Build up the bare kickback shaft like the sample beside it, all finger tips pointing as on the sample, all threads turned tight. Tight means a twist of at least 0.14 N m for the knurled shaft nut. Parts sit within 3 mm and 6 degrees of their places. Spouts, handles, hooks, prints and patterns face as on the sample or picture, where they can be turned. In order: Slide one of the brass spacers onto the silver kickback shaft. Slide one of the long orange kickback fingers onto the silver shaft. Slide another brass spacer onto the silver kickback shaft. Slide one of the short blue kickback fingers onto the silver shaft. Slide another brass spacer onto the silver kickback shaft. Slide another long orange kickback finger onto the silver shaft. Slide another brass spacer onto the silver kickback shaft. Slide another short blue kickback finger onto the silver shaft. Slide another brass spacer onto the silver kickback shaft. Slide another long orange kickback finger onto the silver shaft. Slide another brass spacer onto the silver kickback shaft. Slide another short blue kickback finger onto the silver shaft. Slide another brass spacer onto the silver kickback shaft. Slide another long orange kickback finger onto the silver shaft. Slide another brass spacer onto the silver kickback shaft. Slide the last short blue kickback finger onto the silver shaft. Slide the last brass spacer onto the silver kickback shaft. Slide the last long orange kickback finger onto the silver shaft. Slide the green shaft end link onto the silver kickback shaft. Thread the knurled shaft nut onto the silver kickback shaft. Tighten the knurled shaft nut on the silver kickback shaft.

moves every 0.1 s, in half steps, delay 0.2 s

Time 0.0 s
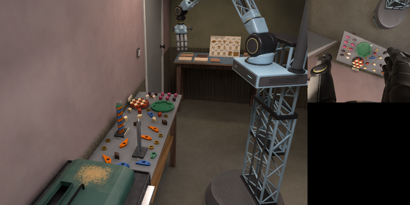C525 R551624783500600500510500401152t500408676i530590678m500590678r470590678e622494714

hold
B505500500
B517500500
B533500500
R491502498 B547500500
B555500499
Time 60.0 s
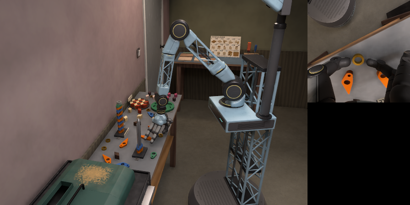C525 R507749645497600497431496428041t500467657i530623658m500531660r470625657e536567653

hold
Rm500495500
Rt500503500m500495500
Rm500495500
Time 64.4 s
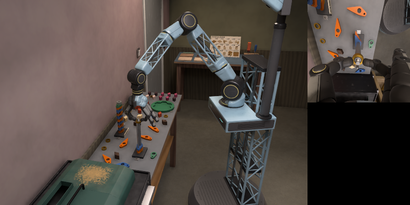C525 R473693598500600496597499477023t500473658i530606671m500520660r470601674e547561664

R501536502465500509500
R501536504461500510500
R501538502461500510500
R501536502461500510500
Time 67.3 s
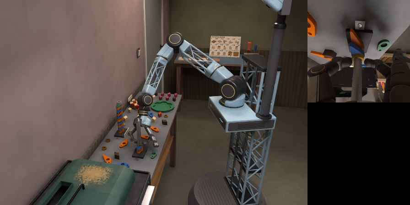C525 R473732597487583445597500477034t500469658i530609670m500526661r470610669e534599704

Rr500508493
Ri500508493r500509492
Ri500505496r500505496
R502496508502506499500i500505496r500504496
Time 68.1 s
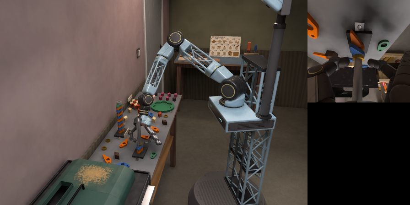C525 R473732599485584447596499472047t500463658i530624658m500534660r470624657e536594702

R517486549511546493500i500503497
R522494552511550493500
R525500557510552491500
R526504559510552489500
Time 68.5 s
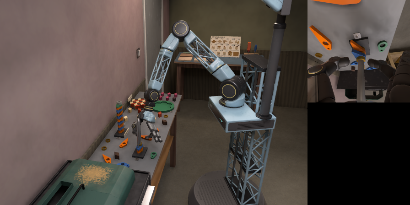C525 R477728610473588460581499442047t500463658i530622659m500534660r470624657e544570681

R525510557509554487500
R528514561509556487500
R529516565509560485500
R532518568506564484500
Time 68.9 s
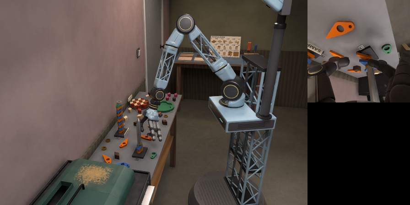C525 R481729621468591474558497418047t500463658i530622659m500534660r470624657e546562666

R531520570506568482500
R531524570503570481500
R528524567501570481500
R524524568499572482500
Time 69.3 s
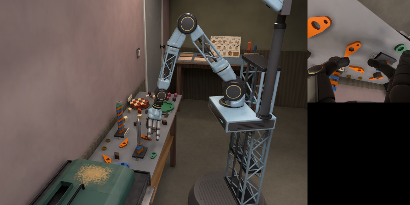C525 R488733637472596494510496401047t500463658i530622659m500534660r470624657e546558647

R521526565497572482500
R518528561495572483500
R515530558492572484500
R511528557490572486500
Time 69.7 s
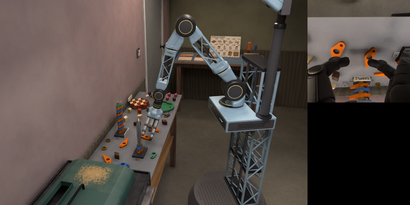C525 R493737650482598503465496407047t500463658i530622659m500534660r470624657e543560643

R510528555488570487500
R508530547489562490500
R507532535490548494500
R506530523495530495500
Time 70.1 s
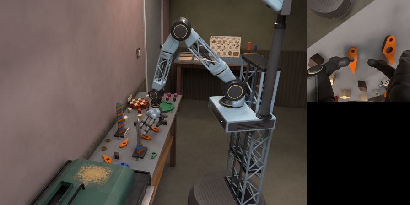C525 R495743662494600502423496437047t500463658i530622659m500534660r470624657e537566646

R503526512498514499500
R501520502
hold
R500502500
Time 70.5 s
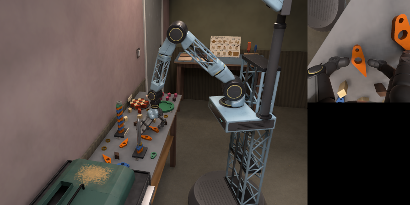C525 R497750667497600499409497459047t500463658i530622659m500534660r470624657e532572653

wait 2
Rt500503500m500497500
R498504501t500504500i500502498m500495500
hold
Rt500504500m500495500
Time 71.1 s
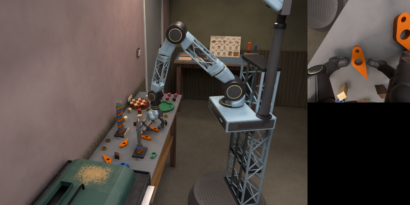C525 R497750667497600499409497459047t500464658i530622659m500534660r470624657e532572653

Rt500506500m500495500
Ri500503497m500495500
Rt500502500m500496499
Rt500508497i500500499m500485493r500495505
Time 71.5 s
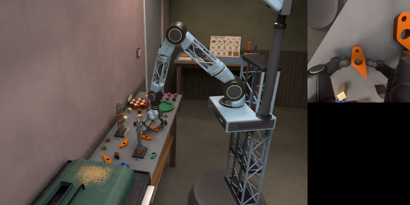C525 R496751667497600499409497458035t500469658i530621660m500528660r470624657e532572653

Rt500514493i500497503m500476487r500493506
R499500498t500517492i500494505m500473485r500493506
R499488496500500500500t500518493i500491507m500473486r500492506
R497470490499504498500i500490508r500492506
R493448473501508498500i500491506r500492506
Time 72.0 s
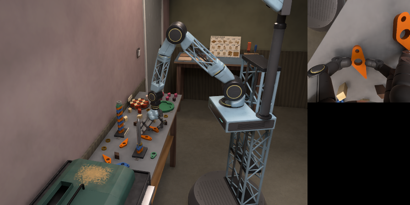C525 R496751667496600498409496458033t500470657i530620661m500526659r470619662e532572654

R487432458501514498500t500517492m500472484r500492505
R482422441499518498500i500498501r500493504e544454408
R480416433499522498500
R479414429500522500500r500494503
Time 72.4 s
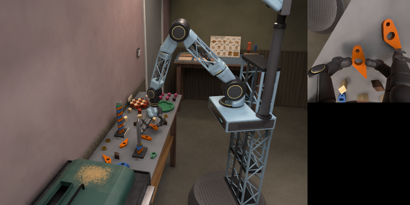C525 R495742662497600498407497464032t500471657i530606672m500526660r470609669e537566645

R479416429500524500500r500494503
R478416431499524498500r500494503
R478416431499524498500r500495502
R479418429498522499500r500496502
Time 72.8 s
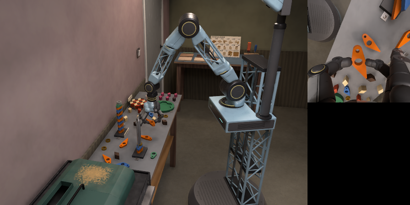C525 R491725648497600499402497479032t500471657i530603673m500526660r470601673e549557627

R479418429498522499500
R478418431499524498500
R477418429499524498500
R479420427499524498500
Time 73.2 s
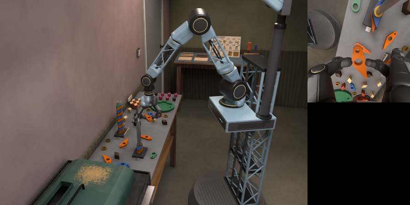C525 R487708634498600498400498496032t500471657i530603673m500526660r470596676e561550617

R477420427498524501500e540488471
R475428428498524501500
R474440432499522498500
R477458444499518498500
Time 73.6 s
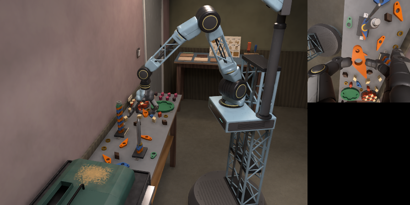C525 R482691619498600498401498514032t500471657i530603673m500526660r470596676e571547610

R481476458500514500500
R490490476500508500500
hold
hold
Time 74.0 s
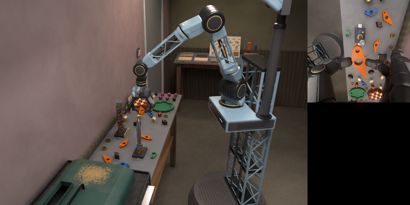C525 R477681607498600498404499528032t500471657i530603673m500526660r470596676e573547605

hold
hold
hold
R489500480504506501500
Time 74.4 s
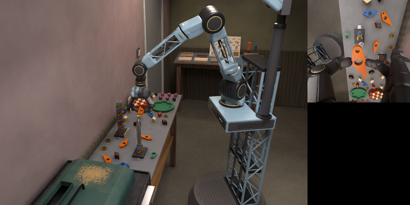C525 R477682606499600498404499529032t500471657i530603673m500526660r470596676e573547605

R480502462507510502500
R478514456509510502500
R484522469507508502500
R491526488
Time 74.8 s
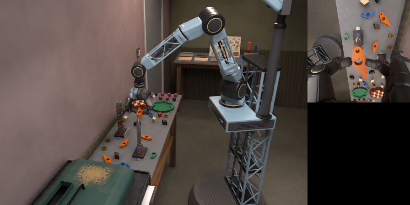C525 R474682601498600502406497533032t500471657i530603673m500526660r470596676e572548601

R497524495
R500524500
R500522500
R500522500500500500500
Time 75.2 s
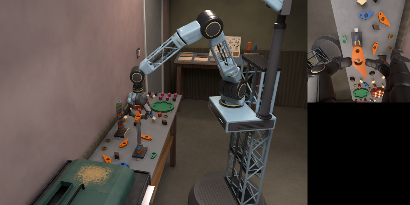C525 R472688599497600504407496535032t500471657i530603673m500526660r470596676e569552596

R501522502502500499500
R501522502508500498500
R500520500515500494500
R499520498524500490500
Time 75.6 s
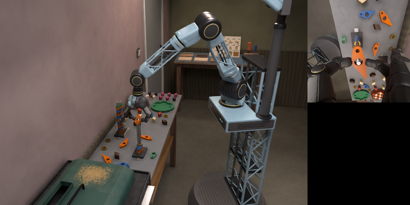C525 R472693599498600505406496535032t500471657i530603673m500526660r470596676e567554595

R499524498532500488500e483552420
R499526498536500487500e482564408
R499530498540500485500e480572408
R499532498540500485500
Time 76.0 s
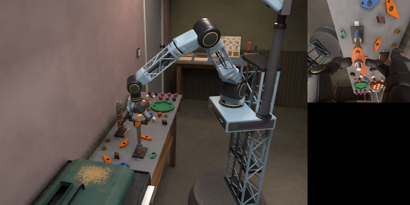C525 R472697599505597522406497535032t500471657i530603673m500527660r470596676e563561584

R500534500542500485500
R500532500542500485500
R500532500542502485500
R500536500540502485500
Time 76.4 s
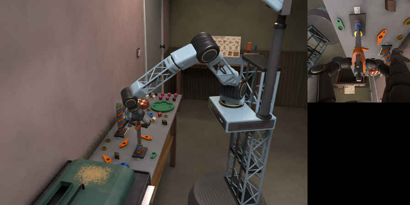C525 R472702600514587548406497533032t500471657i530603673m500527660r470596676e559575568

R500534500538502486500
R500534500530502488500
R501540502523502492500
R501560502513502495500
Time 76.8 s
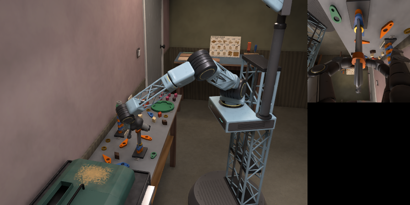C525 R472708600522569569405498533032t500471657i530603673m500527660r470596676e553596552

R501578502508502498500
R501588502
R501586502
R501566502
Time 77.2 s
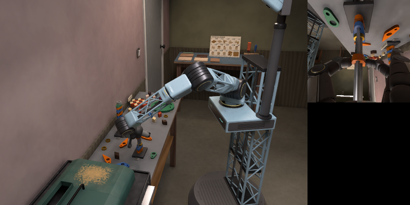C525 R472719600523564573405498532032t500471657i530603673m500526660r470596676e550605549

R501546502e489536490
R501524502
hold
hold
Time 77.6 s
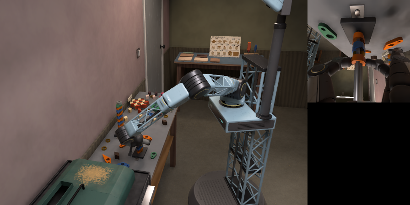C525 R473731600523564573405498532032t500471657i530603673m500527660r470596676e547615547

hold
Rt500508497i500503498m500484493
Rt500499500i500501500m500499500
Rm500500501
Rm500501500
Rt500500499i500501500
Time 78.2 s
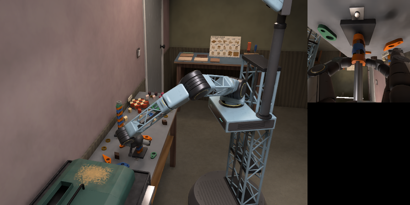C525 R473732600524564573405498533034t500470657i530603674m500527660r470596676e547616547

Rt500499499m500501499r500502499
Rt500497500i500502499m500503500r500504498
hold
Rm500502500r500502499
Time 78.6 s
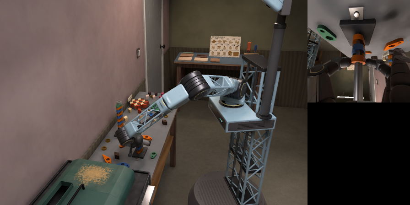C525 R473732600524564573406497533037t500468657i530604673m500529660r470596676e546616547

Rt500500501i500509494r500511494
Ri500513491r500516490
Ri500509493r500516490
R497500488498498501500i500506495r500515489
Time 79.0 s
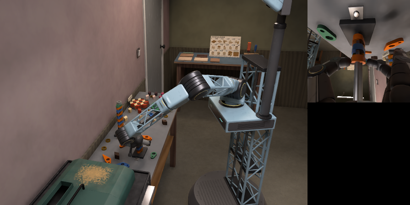C525 R473732600524564573406497533041t500467657i530610669m500531660r470605672e546616547

R493500467496494501500i500505496r500511492
R482502439494488502500i500507495r500507494
R472502416492480502500
R457504416488470503500i500505496r500502498
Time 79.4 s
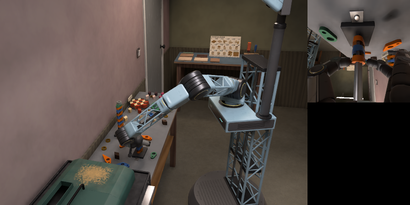C525 R471732596522565573405498531041t500467658i530614666m500531660r470623659e548616546

R445504434485464504500i500507494
R431508464481456505500r500504496
R418510497478448504500
R412512521476440502500
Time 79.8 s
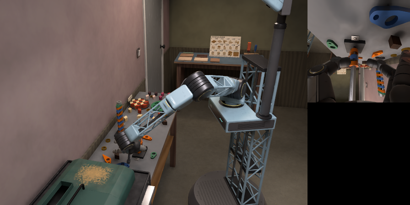C525 R463733582508570571401498513041t500467658i530621660m500531660r470622660e550615544

R414512535473434499500r500504496
R421512539472432497500
R433512543474436494500r500503497
R443512544476442494500e450442600
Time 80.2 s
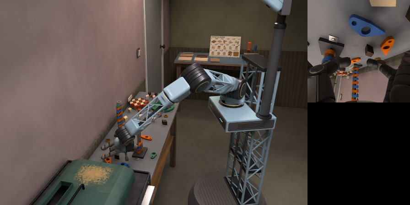C525 R444736583479582553405497468041t500467658i530625657m500531660r470622660e544603556

R453510541480450495500e453454595
R463508539482456494500e454464595
R466506536486458493500e452470601
R466508538485460491500r500503497e450476610
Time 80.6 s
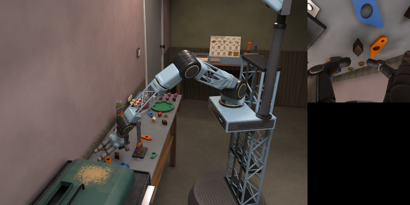C525 R432739590467590530424494435041t500467658i530625657m500531660r470621660e535593575

R466508538487462491500e449482615
R468508537487464491500e450490618
R468508535489462490500r500503497e453498622
R468510535489462488500e453508622
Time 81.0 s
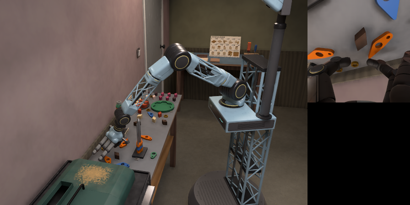C525 R426740596467593514442492419041t500467658i530625657m500531660r470620661e527591590

R463510539488458487500e453520620
R461512539490456484500r500503497e453534614
R461514539490456486500e456546602
R464520534492460486500r500503497
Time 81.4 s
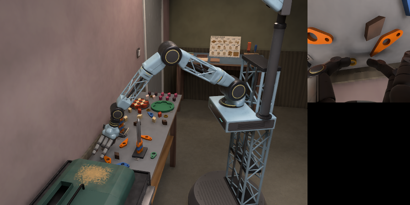C525 R418743603474596498470490405041t500467658i530625657m500531660r470619662e516594618

R471524530493468489500r500507494
R482528519496482493500
R494524510497492497500r500508493
R500512500r500503497
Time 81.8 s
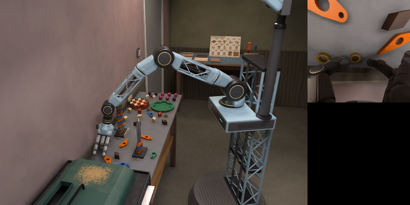C525 R412746608484598489492487401041t500467658i530625657m500531660r470618663e510602630

hold
hold
hold
Rt500503500m500497500
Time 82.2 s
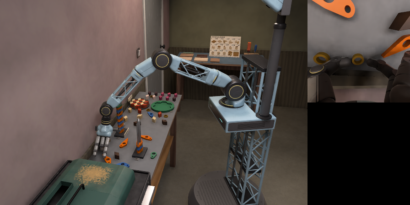C525 R411749610486598487496486401041t500467658i530625657m500531660r470624657e508606633

Rt500505500m500495500
Rt500505500m500495500
Rt500504500m500495500
Rt500503500m500495500
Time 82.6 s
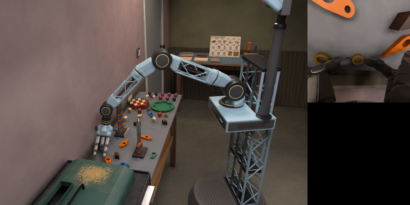C525 R411749610486598487496486401035t500470658i530625657m500528660r470625657e508606633

Rm500495500
Rt500503500m500495500
Rt500499500m500499500
Rt500502498i500498502m500493496r500496503
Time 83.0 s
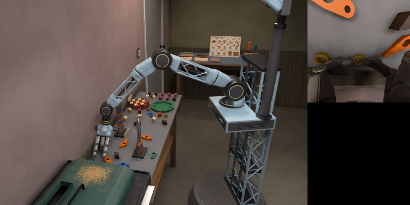C525 R411749609486598487496486401026t500473658i530625657m500523661r470625657e508606633

Rt500506497i500494505m500488494r500493506
Rt500508496i500491508m500486493r500492506
Ri500492507r500492506
Rt500510496i500492506m500485493r500492506
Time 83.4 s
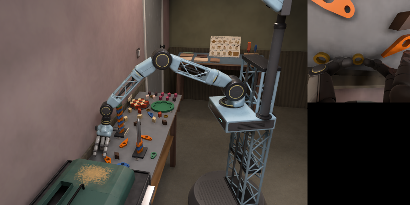C525 R412749609486598487496486401026t500473658i530621661m500522660r470620661e508606633

Ri500492506r500492505
Rr500492505
Ri500497502m500484492r500492505
Ri500497502r500492505
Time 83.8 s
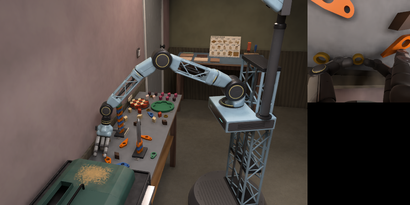C525 R412749609486598487496486401026t500473658i530611668m500523661r470609668e508606633

Rr500492505
R502498499r500491504
R502490499
R505476497502496499500
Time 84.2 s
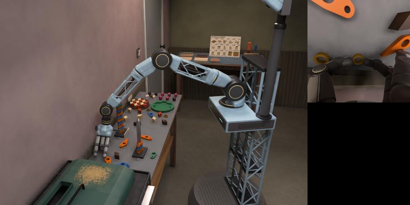C525 R412749609486598486496486401026t500473658i530611668m500523661r470600674e508606633

R516456492502490499500
R531438484502482499500i500498501r500499501
R546422478502472499500
R557414473501466498500i500498501
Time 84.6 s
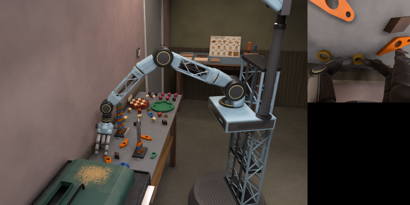C525 R415741608486598486502487401026t500473658i530608670m500522661r470595676e512599633

R560410470499464496500i500496502
R560408470501462496500
R562408467501462496500i500496502
R564410467501460498500i500496502
